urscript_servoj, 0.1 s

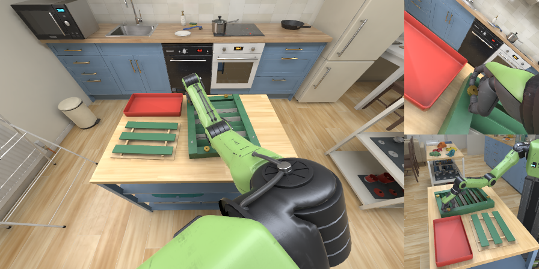R joints 48 18 60 -74 20, 701 -365 53, 0 0 -100, 87 -50 0, 8, tips 10 31 106, 25 63 108, 7 44 74, -10 41 67. Torso joints 686. Base. Head -35 52. Camera 111 -43 585, 51 -35 -79, -57 -82 0
servoj([0.8373, 0.3130, 1.0386, -1.2839, 0.3492])
rq_move(234)
set_thumb([0.010, 0.031, 0.106])
set_index([0.025, 0.063, 0.108])
set_middle([0.007, 0.044, 0.074])
set_ring([-0.010, 0.041, 0.067])
set_torso([0.686])
set_base([0.000, 0.000, 0.0000])
set_head([-0.6093, 0.9061])

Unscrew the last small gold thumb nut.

servoj([0.8391, 0.3128, 1.0334, -1.2810, 0.3482])
rq_move(255)
set_thumb([0.008, 0.038, 0.104])
set_index([0.026, 0.057, 0.106])
set_ring([-0.010, 0.041, 0.066])
set_base([0.000, 0.000, -0.0001])
set_head([-0.6082, 0.9060])
